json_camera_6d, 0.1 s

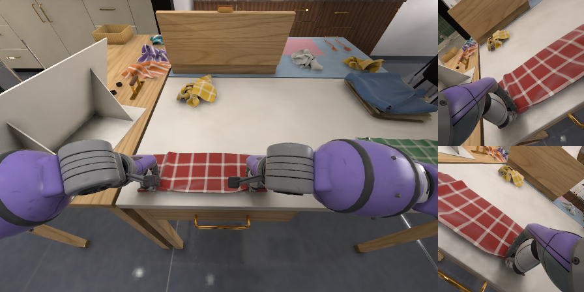R 90 112 466, 0 75 66, 0 -66 75, 0, tips 15 43 122, 21 56 125, 4 54 123, -12 51 122. L -181 111 465, 0 75 66, 0 66 -75, 0, tips 16 -43 122, 22 -56 125, 4 -54 125, -13 -50 122. Base. Head 0 50. Camera 1249, 0 -64 -77
{"right": {"position": [0.090, 0.112, 0.466], "rotation": [-1.000, -0.001, -0.004, -0.002, -0.661, 0.751], "gripper": 0.000, "thumb": [0.015, 0.043, 0.122], "index": [0.021, 0.056, 0.125], "middle": [0.004, 0.054, 0.123], "ring": [-0.012, 0.051, 0.122]}, "left": {"position": [-0.181, 0.111, 0.465], "rotation": [1.000, -0.001, 0.001, 0.002, 0.656, -0.755], "gripper": 0.000, "thumb": [0.016, -0.043, 0.122], "index": [0.022, -0.056, 0.125], "middle": [0.004, -0.054, 0.125], "ring": [-0.013, -0.050, 0.122]}, "base": [0.000, 0.000, 0.000], "head": [-0.002, 0.872]}

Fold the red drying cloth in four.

{"right": {"position": [0.090, 0.115, 0.464], "rotation": [-1.000, -0.001, -0.003, -0.002, -0.661, 0.751], "gripper": 0.000, "thumb": [0.015, 0.041, 0.123], "index": [0.021, 0.056, 0.124], "middle": [0.004, 0.058, 0.125], "ring": [-0.012, 0.057, 0.122]}, "left": {"position": [-0.181, 0.113, 0.463], "rotation": [1.000, -0.001, 0.001, 0.002, 0.656, -0.755], "gripper": 0.000, "thumb": [0.016, -0.041, 0.122], "index": [0.021, -0.054, 0.124], "middle": [0.004, -0.056, 0.125], "ring": [-0.013, -0.056, 0.122]}, "base": [0.000, 0.000, 0.000], "head": [0.000, 0.869]}
